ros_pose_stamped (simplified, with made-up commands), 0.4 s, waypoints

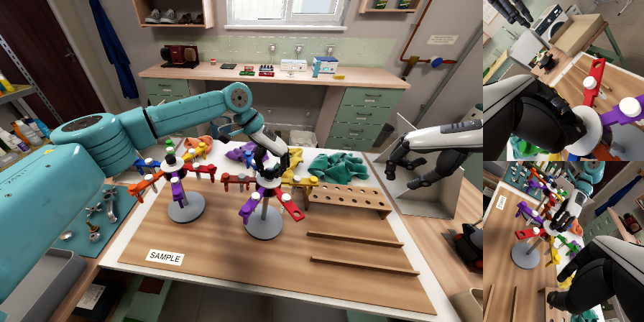R 420 -274 371, 0 0 -100, 54 84 0, 9, tips 15 29 124, 15 64 125, 6 43 74. L 510 -19 273, 1 -1 -100, 12 99 -1, 18, tips 28 -31 123, 23 -67 125, 5 -62 124. Base. Head 8 41. Camera 132 11 630, 75 10 -65, 14 -99 0
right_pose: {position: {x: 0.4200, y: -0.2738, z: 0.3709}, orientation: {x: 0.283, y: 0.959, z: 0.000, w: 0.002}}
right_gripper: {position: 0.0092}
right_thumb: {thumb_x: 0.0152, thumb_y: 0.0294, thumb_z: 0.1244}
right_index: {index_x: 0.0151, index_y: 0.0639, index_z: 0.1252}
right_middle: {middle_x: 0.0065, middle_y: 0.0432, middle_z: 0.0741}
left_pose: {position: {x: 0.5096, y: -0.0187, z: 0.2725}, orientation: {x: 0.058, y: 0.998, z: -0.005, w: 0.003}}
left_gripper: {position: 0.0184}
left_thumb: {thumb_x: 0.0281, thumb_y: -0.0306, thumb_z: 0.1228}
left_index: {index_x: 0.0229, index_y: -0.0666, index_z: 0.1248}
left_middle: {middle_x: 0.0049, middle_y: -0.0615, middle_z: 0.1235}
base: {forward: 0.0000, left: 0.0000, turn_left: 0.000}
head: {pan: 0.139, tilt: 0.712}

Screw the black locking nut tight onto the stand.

right_pose: {position: {x: 0.4207, y: -0.2738, z: 0.3707}, orientation: {x: 0.282, y: 0.959, z: 0.001, w: -0.002}}
right_gripper: {position: 0.0097}
right_thumb: {thumb_x: 0.0152, thumb_y: 0.0292, thumb_z: 0.1244}
right_index: {index_x: 0.0147, index_y: 0.0644, index_z: 0.1251}
right_middle: {middle_x: 0.0064, middle_y: 0.0432, middle_z: 0.0737}
left_pose: {position: {x: 0.5073, y: -0.0170, z: 0.2725}, orientation: {x: 0.008, y: 1.000, z: 0.000, w: 0.003}}
left_gripper: {position: 0.0048}
left_thumb: {thumb_x: 0.0259, thumb_y: -0.0371, thumb_z: 0.1208}
left_index: {index_x: 0.0229, index_y: -0.0631, index_z: 0.1238}
left_middle: {middle_x: 0.0055, middle_y: -0.0597, middle_z: 0.1222}
base: {forward: 0.0001, left: 0.0005, turn_left: 0.001}
